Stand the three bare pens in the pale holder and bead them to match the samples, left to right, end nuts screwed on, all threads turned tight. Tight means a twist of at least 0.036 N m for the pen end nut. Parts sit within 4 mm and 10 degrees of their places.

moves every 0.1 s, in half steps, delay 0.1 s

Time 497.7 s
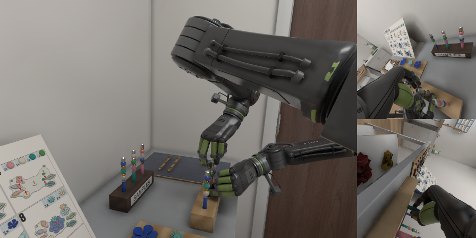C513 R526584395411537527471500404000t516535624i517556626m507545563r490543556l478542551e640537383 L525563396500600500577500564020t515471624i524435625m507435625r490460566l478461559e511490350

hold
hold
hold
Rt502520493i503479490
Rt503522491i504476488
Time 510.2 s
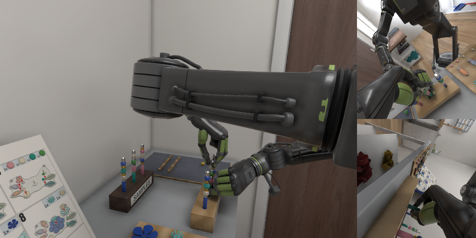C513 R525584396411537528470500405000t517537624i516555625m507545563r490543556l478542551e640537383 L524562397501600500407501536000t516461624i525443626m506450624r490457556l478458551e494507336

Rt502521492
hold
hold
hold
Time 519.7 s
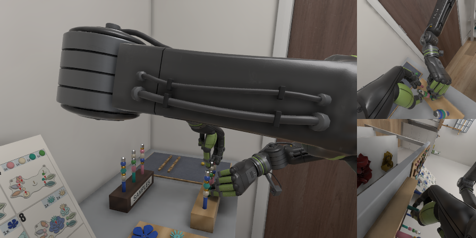C513 R526584395411538527471500404000t516537624i518556625m506545563r490542556l478542551e641537383 L524562396501600501440502420017t515470625i524438626m507438626r490460566l479461560e480502309

L500498493i500506500m500506500
Li500505500m500506500
Li500506500m500506500
Li500506500m500505500
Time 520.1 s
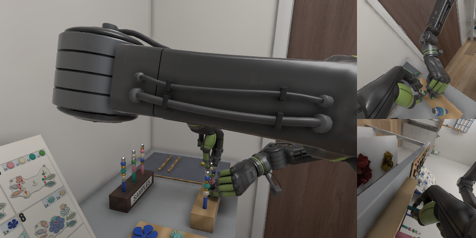C513 R526584395411538527471500404000t515537624i518556625m506545563r490542556l478542551e641537383 L524562395501600501440502420010t515470625i524444626m507446626r490460566l479461560e480502308

Lt500493499i500503499m499503499
Lt501486496i499505497m499505497r500499498l500499498
Lr500500497l501500497
Li498506498r500500497l501499497
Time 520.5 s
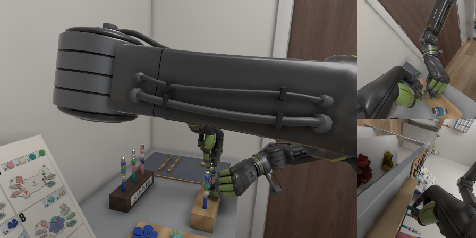C513 R526584395411538527471500404000t515537624i518556625m506545563r490542556l478542551e641537383 L524562395501600501440502420003t515467624i524447625m506450625r490460565l478461559e480502308

L502498499498508501500t501489497i498507498m500504498r500500497l501499497
L502498499498530501500i498508497r500500497
Rt504523490r500501500 L504498499500546500500r500500497l500500498
L504496499502550499500r500500497l500500498
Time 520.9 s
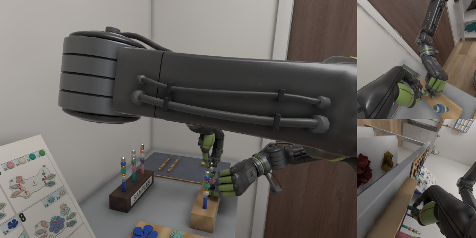C513 R526584395411538527471500404000t515537624i518556625m506545563r490542556l478542551e641537383 L524563395501600500429501430003t515466624i524446626m506451624r490460561l479460555e481503310

L502496499502546499500
L503496500500544500500m500501500r500499497l500499498
L503496500500540500500e512504533
L504496499501528502500
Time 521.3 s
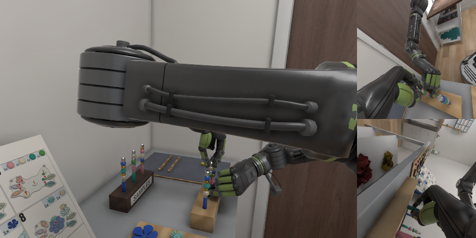C513 R526584395411538527471500404000t516537624i518557625m506545563r490543556l478542551e641537383 L524563395501600501411502455001t516465624i525446625m506452624r490460559l479459553e482506316

L503496498501518502500t499489497i497509497r499499499l500499498
L500496497500516500500
L502496499500516500500
R502498499 L504498499500494500500i497511496m500501499r500498499
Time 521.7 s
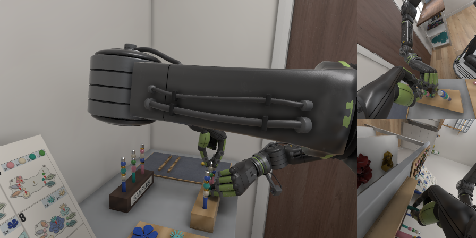C513 R526584395411538527471500404000t516537624i518557625m506545563r490543556l478542551e641537383 L524562395501600501404502473000t516464624i524446626m506452624r490458557l478458551e484506319

hold
hold
hold
R503498498
L502496499501512502500
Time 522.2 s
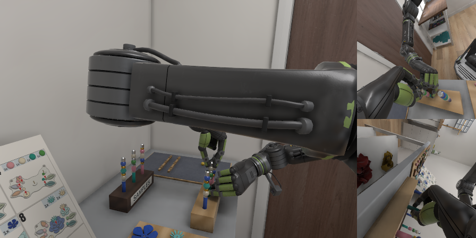C513 R526584395411538527471500404000t516537624i518557625m506545563r490543556l478542551e641537383 L524563395502600501405502469000t516465624i524446626m506452624r490457556l478458551e484506319

L502496499501534502500
L503496500500546500500
L503496500500544500500t499488496
L503496500501542502500t499487495i497512495m500501500e522496541
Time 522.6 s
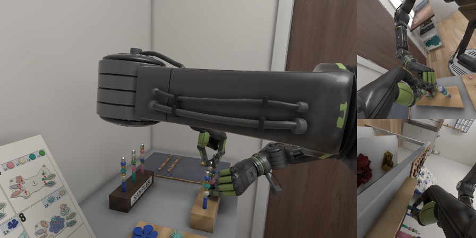C513 R526584395411538527471500404000t516537624i518557625m506545563r490543556l478542551e641536383 L524563395501600501401501489000t516465624i524446626m506452624r490457556l478458551e486507324

L502496499500544500500t499485495
L502494499500534500500t499487496
L503496498500516500500t499486495m500502499
Lt499485495i496513495
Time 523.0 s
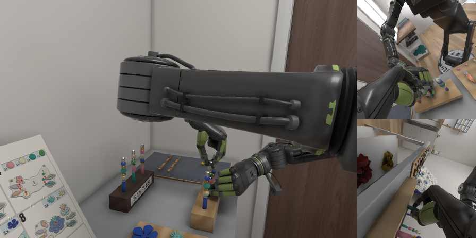C513 R526583395411538527471500404000t516537624i518557625m506545563r490543556l478542551e641537384 L524563396502600501401502517000t516464624i524446626m506452624r490457556l478458551e490507331

Lt498487496i497512495m500501500
Lt498486495i497513495
Rt502512496i501488496 Lt499493498i498507498
Rt500499500i500499500 Lt501500500i499500500m500500499
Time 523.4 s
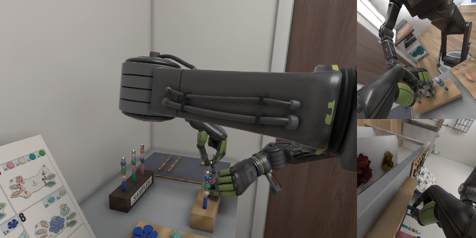C513 R526583395411538527471500404000t516537624i518557625m506545563r490543556l478542551e641537384 L524563396502600501402501521000t516464624i525446626m506452625r490457556l478458551e490507331

Rt500498500i500502500 Lt501503500i499497500m500498499
Rt500496500i500504500 Lt500504500i500496500m500496500
Rt500490500i499510499m500500502r500499502l500499501 Lt499509500i499491499m501486501r500501502l500501501
R502496499t500490500i499510499m500499506r500498504l501497503 Lt499507500i500487500m500483501r500502505l501503503
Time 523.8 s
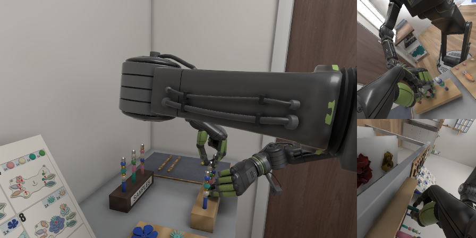C513 R526584395411538527471500404003t516535624i517560626m506545563r490543556l478542551e641537384 L524562396502600501402501520005t516467624i525443627m506451624r490457556l478458551e490507331

Ri498506500m500500506r500499503l501498505 Lt499502500i499493499m500487501r500501504l500501504
Rt499497500m500500506r500499506l500499503 Li500499500m499495501r500503504l500501503
Rm500500505l500500502 Li500503499r500502504l500501506
Rm500499504r500499505l500500502 Lm500501500
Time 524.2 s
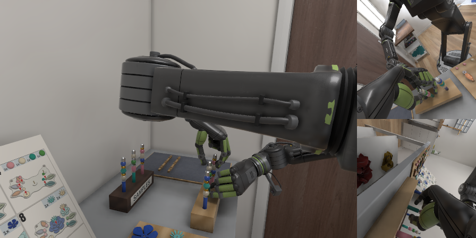C513 R526584395411538527471500404017t516525624i516569626m506544569r490541560l479539555e641537383 L524562396502600501402501521023t515472625i524434626m506435625r490459560l478460554e490507331

Rm500499503r500500502
Rr500500502 L502496499r500500502
R505498496l500500502 L502490499
R509498496 L503480498
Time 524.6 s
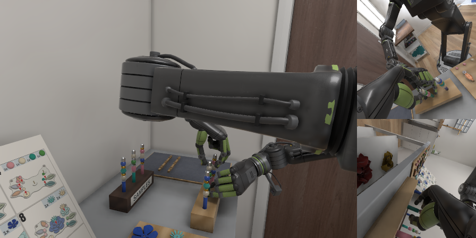C513 R526584395411538527471500404016t515525624i515568626m507543574r490540565l478539557e641537383 L524562396502600501402501520020t515471624i524436625m506435625r490460564l478461559e490507331

R523492494 L505466496r500499501
R541484488l501500501 L508452494
R550478484 L510458493501488502500
R553472481501500502500 L508478494498466501500
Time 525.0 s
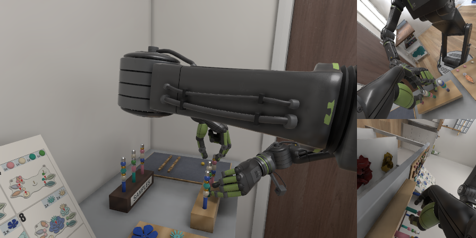C513 R531582394412538527471500404016t515525624i515568626m507543574r490540566l478539559e647535385 L524556395502600501402501521020t515471625i524436625m506435625r490460566l478461559e490505331

R541476485 L502494496498440501500e475494452
R519488492 L500500497500416500500
R505496496 L500500497500404500500e468490422
L500498497500402500500
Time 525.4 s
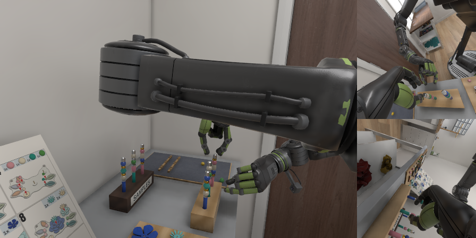C513 R539578391411537527471500404016t515525624i515568626m507543574r490540566l479539559e656532388 L525553395501600501402501478020t515471625i524436625m506435625r490460566l478461559e484503320

L503496500502406499500e484476440
L504496499502416499500
L504496499500424500500
L504498499500426500500
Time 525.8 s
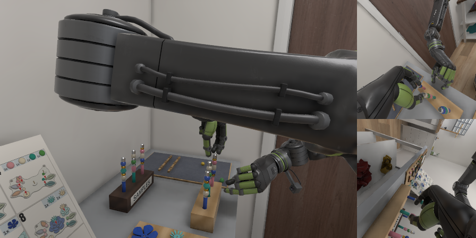C513 R539579391411538527471500404016t515525624i515568626m507543574r490540566l479539559e656533388 L524553395501600501439501421020t515471625i524436625m506435625r490460566l478461559e480499308

L502498499500426500500
L502498499500426500500e502508513
L503496498500418500500e505522531
L502496499500408500500
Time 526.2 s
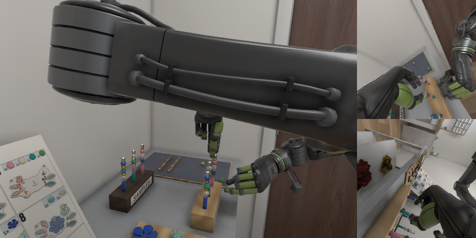C513 R539579391411538527471500404016t515525624i515568626m507543574r490540566l479539559e656533388 L525553395501600501489501401020t515471625i524436625m506435625r490460566l478461559e480498307

L503496500501400502500
L503496500501398502500
L504498499500414500500e534484574
L503498500498438501500
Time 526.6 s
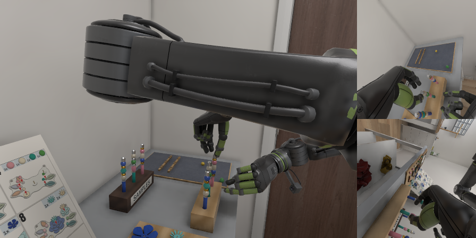C513 R539579391411538527471500404016t515525624i515568626m507543574r490540566l479539559e656533388 L525553395501600502558500419020t515471625i524436625m506435625r490460566l478461559e485498320

L500496497498464501500
L502498496498486501500
hold
hold
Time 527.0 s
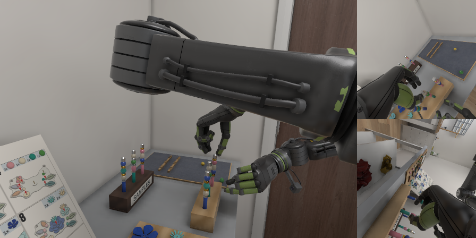C513 R539579391411538527471500404016t515525624i515568626m507543574r490540566l479539559e656533388 L525553395501600502580500440020t515471625i524436625m506435625r490460566l478461559e489496327

L492512471
L481528450
L485534459
L497532485
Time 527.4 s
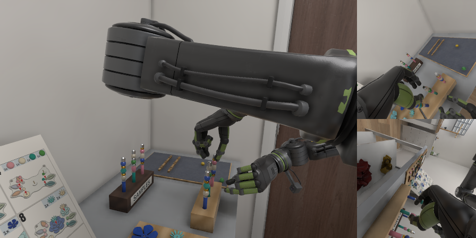C513 R539579391411537527471500404016t515525624i515568626m507543574r490540566l479539559e656533388 L522557390501600501580500440020t515471625i524436625m506435625r490460566l478461559e486498323

L503524498
L504512502
L506502501
L507498500
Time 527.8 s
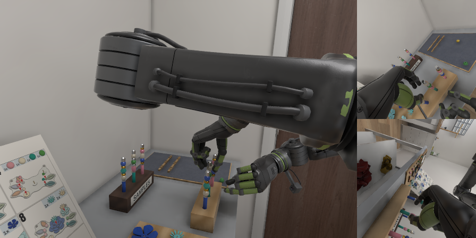C513 R539579391411538527471500404016t515525624i515568626m507543574r490540566l479539559e656533388 L522562388501600501580500440020t515471625i524436625m506435625r490460566l478461559e485501322

L507496500
L507496500
L506498501
hold
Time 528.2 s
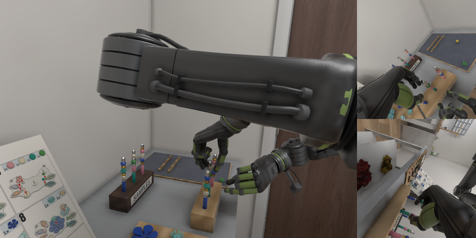C513 R539579391411538527471500404016t515525624i515568626m507543574r490540566l479539559e656533388 L522562388501600501580500440020t515471625i524436625m506435625r490460566l478461559e486501323

hold
hold
hold
hold
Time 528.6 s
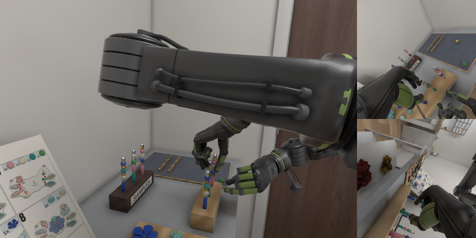C513 R539579391411538527471500404016t515525624i515568626m507543574r490540566l479539559e656533388 L523562389501600501580500440020t515471625i524436625m506435625r490460566l478461559e486501323

hold
hold
L504496499e502492503
L506496501502500499500
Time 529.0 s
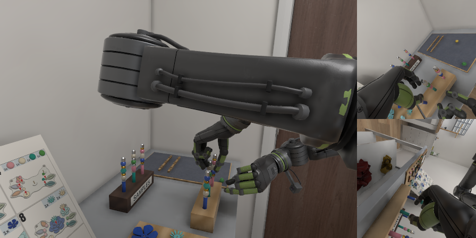C513 R539579391411538527471500404016t515525624i515568626m507543574r490540566l479539559e656533388 L523562389501600501580500440020t515471625i524436625m506435625r490460566l478461559e486501323

L506496501
hold
hold
L506498501
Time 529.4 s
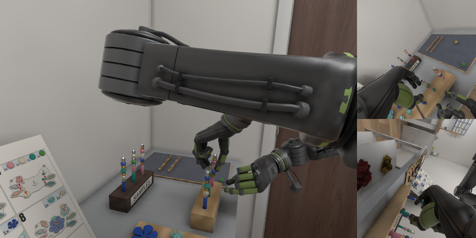C513 R539579391411538527471500404016t515525624i515568626m507543574r490540566l479539559e656533388 L523562389501600502580500440020t515471625i524436625m506435625r490460566l478461559e486500324

L508498501
hold
hold
hold
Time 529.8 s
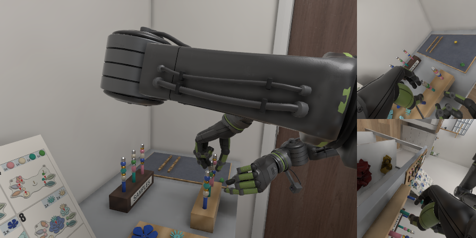C513 R539579391411538527471500404016t515525624i515568626m507543574r490540566l479539559e656533388 L524562389501600502580500440020t515471625i524436625m506435625r490460566l478461559e487500324

L503498498498500501500
hold
L503498500
hold
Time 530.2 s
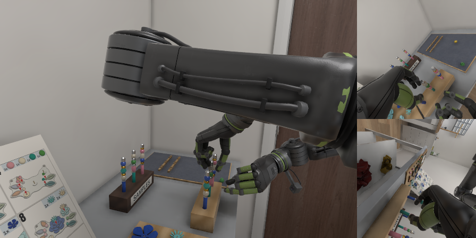C513 R539579391411538527471500404016t515525624i515568626m507543574r490540566l479539559e656533388 L524562389501600501580500440020t515471625i524436625m506435625r490460566l478461559e487500325

hold
hold
L499494496501498502500
L498490494
L499478496
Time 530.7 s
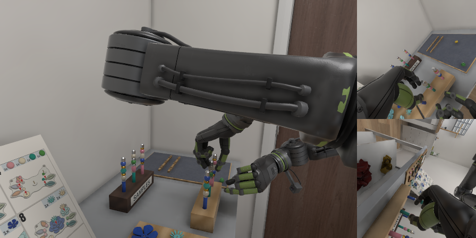C513 R539579391411538527471500404016t515525624i515568626m507543574r490540566l479539559e656533388 L523562389500600501580500441020t515471625i524436625m506435625r490460566l478461559e487500325

L503464500
L501458514
L500462524
L501476519
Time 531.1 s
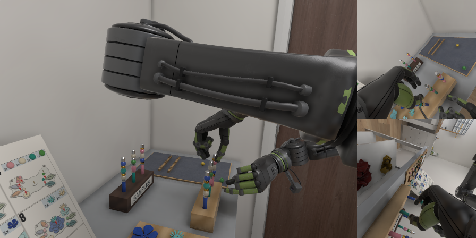C513 R539579391411538527471500404016t515525624i515568626m507543574r490540566l479539559e656533388 L523556390500600501580500441020t515471625i524436625m506435625r490460566l478461559e487498324

L502490506
hold
hold
R508498524 L509492513502490499500
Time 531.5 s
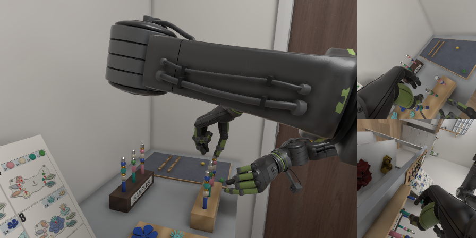C513 R539579391411538527471500404016t515525624i515568626m507543574r490540566l479539559e656533388 L523553393500600501580500441020t515471625i524436625m506435625r490460566l478461559e488497325

R513500555 L516486533500478500500
R508504573 L520486545498470501500e543486563
R496508572 L524490550498466501500e550486565
R476512549 L524496550501464502500
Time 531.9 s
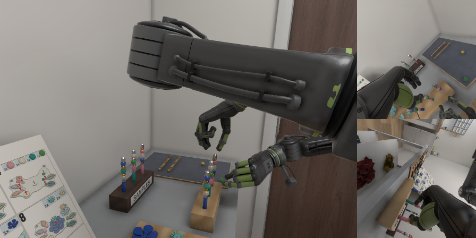C513 R540579404411537527471500404016t515525624i515568626m507543574r490540566l479539559e654533388 L526551401501600501590500456020t515471625i524436625m506435625r490460566l478461559e493495334

R462516523500502500500 L521504546501466502500
R460514507 L516506535500472500500
R471510504 L512506523500478500500
R486504501 L510502510500468500500e537492530
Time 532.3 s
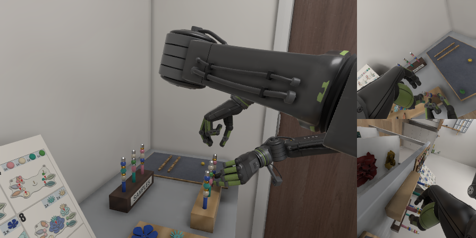C513 R532583409411537527471500404016t515525624i515568626m507543574r490540566l479539559e641536384 L529552410500600500598500478020t515471625i524436625m506435625r490460566l478461559e504495346

R497500500e485512489 L507498503500450500500e547472530
Re493510493 L504496499501428502500e563460536
L503498498501412502500e577458538
L502496499501404502500e573482536
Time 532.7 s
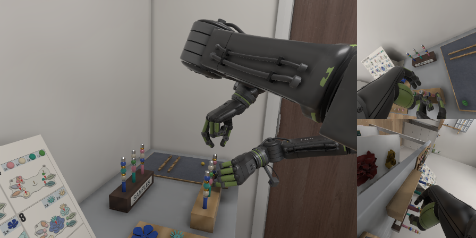C513 R531583410411537527470500404016t515525624i515568626m507543574r490540566l479539559e638538382 L530553411500600500598500522020t515471625i524436625m506435625r490460566l478461559e514490353

L502494499500408500500e559512534
L500498497500426500500e543520526
L500498497500448500500
L502498496500472500500
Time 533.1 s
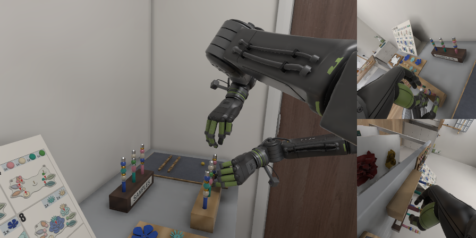C513 R531584410411537527470500404016t515525624i515568626m507543574r490540566l479539559e638538382 L530553411500600501566500575020t515471625i524436625m506435625r490460566l478461559e527489359

hold
hold
hold
Rt500504501i500494500
hold
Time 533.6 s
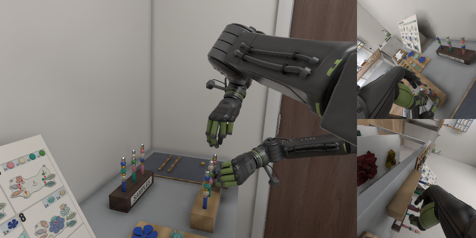C513 R531583410411537528470500404016t515525624i515568626m507543574r490540566l479539559e638538382 L530553411500600501560500580020t515471625i524436625m506435625r490460566l478461559e528491360

Rt500504500i500494500
Rt500506500i501493500
Ri501494500
Rt500505500i501493500
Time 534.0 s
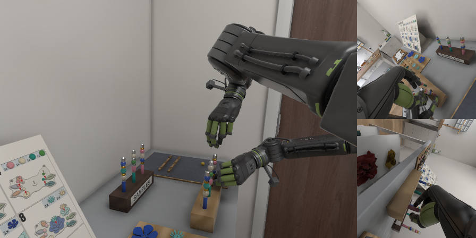C513 R531584410411537528470500404006t515531625i516560626m507543574r490540566l479539559e638538382 L530553411500600501560500580020t515471625i524436625m506435625r490460566l478461559e528491360

Rt500505500i501493500
Rt499506500
Rt500506498i501494497
Rt501511496i501488495m500500497r500500497l500500498
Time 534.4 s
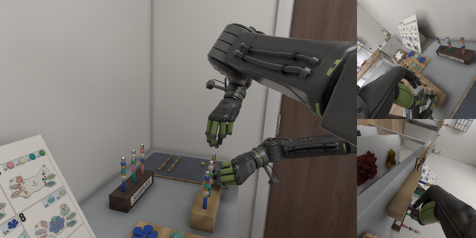C513 R531583410411537527470500404001t515534626i516556627m507543574r490540566l479539559e638538382 L530553411500600501560500580020t515471625i524436625m506435625r490460566l478461559e528491360

Rt502515494i502484493
Rm500500497r500500497l501500497
Rt502515495i503484494m500500497r500500497
Rm500500497r500500497l501501498
Rm500500497r500500497l500500498
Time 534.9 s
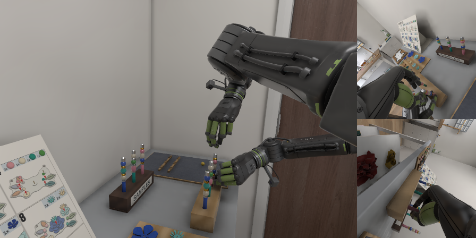C513 R531584410411537527470500404000t515535624i516555626m507543570r490540562l479539556e638538382 L530553411500600501560500580020t515471625i524436625m506435625r490460566l478461559e528491360

L502500496
Rt501515495m500500497r500500497l500500498 L500516493
L499532491
L500534493
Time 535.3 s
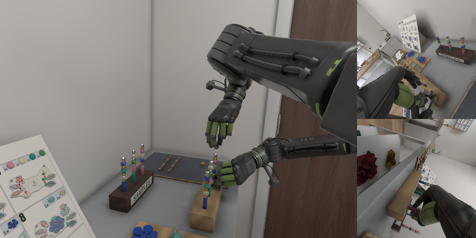C513 R531583410411537527470500404000t515535624i517555626m507543567r490540559l479539554e638538382 L530554411500600501560499580020t515471625i524436625m506435625r490460566l478461559e527491360

Rm500501498r499501498l500501498 L502526496
L502518496
L502510496
Rm500501498r500502499l500501499 L503504498
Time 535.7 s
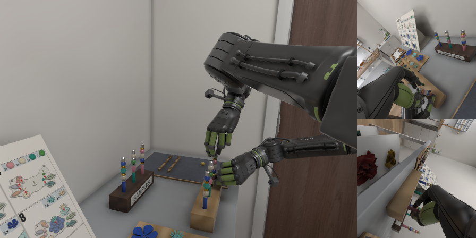C513 R531584410411537527470500404000t515535624i517555626m507544564r490541557l479540552e638538382 L530561410500600500560500580020t515471625i524436625m506435625r490460566l478461559e526495360

hold
hold
hold
Lt500495500i500504500m500505500
hold
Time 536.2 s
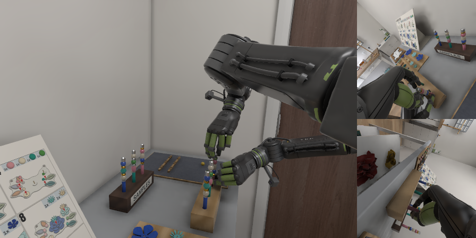C513 R531584410411537527470500404000t515535624i517555626m507545562r490543556l478541551e638538382 L530562410500600500560500580020t515471625i524436625m506435625r490460566l478461559e527495360

L502496499t500495500i500504500m500505500
Lt500495500i500505500m500505500
Lt500495500m500505500
Lt500495500i500505500m500506500
